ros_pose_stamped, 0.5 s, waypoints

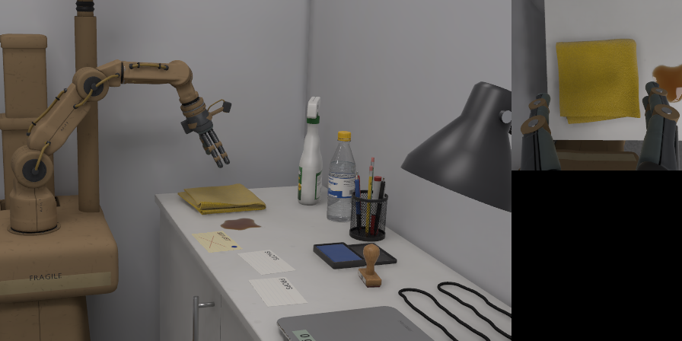R 26 447 977, -2 42 -91, 100 3 0, 106, tips 0 -64 122, 10 63 123, -10 63 123. Camera 1856 -67 1414, -92 31 -24, 32 95 3
pose: {position: {x: 0.0256, y: 0.4473, z: 0.9769}, orientation: {x: -0.679, y: -0.702, z: -0.150, w: 0.157}}
gripper: {position: 0.1059}
thumb: {thumb_x: 0.0000, thumb_y: -0.0635, thumb_z: 0.1223}
index: {index_x: 0.0097, index_y: 0.0626, index_z: 0.1232}
middle: {middle_x: -0.0097, middle_y: 0.0626, middle_z: 0.1232}

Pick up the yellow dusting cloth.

pose: {position: {x: 0.0269, y: 0.4285, z: 0.9230}, orientation: {x: -0.676, y: -0.705, z: -0.149, w: 0.156}}
gripper: {position: 0.0983}
thumb: {thumb_x: 0.0000, thumb_y: -0.0558, thumb_z: 0.1226}
index: {index_x: 0.0097, index_y: 0.0545, index_z: 0.1236}
middle: {middle_x: -0.0097, middle_y: 0.0545, middle_z: 0.1236}
